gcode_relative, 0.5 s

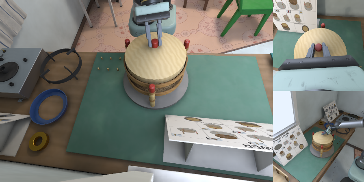R 556 102 268, 68 14 -72, 20 -98 0, 25. Camera 954 124 668, -45 -15 -88, -11 99 -11

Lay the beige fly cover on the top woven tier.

G91 G1 X0.7 Y0.3 Z-12.2 A0.0 B0.0 C0.0 S1.5
